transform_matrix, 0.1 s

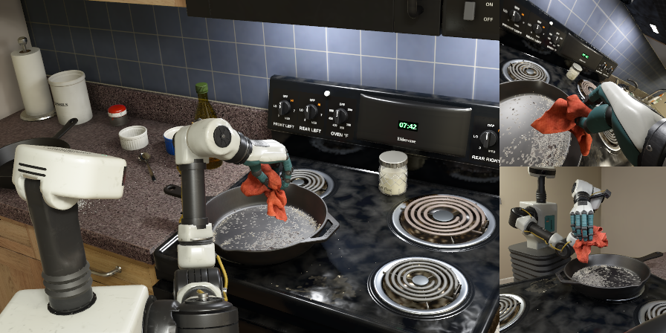R 576 -275 1095, 18 -18 -97, 54 -80 26, 3, tips 16 34 125, 22 51 126, 4 53 126, -13 47 122, -27 49 110. Camera -713 -348 1801, 88 9 -46, 5 -99 -9
matrix: 0.822 0.539 0.184 0.576 0.568 -0.803 -0.183 -0.275 0.049 0.255 -0.966 1.095; gripper: 0.003; thumb: 0.016 0.034 0.125; index: 0.022 0.051 0.126; middle: 0.004 0.053 0.126; ring: -0.013 0.047 0.122; little: -0.027 0.049 0.110

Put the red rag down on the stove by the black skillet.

matrix: 0.812 0.556 0.177 0.593 0.580 -0.800 -0.150 -0.262 0.058 0.225 -0.973 1.084; gripper: 0.000; thumb: 0.017 0.052 0.118; index: 0.020 0.041 0.122; middle: 0.004 0.047 0.123; ring: -0.012 0.047 0.121
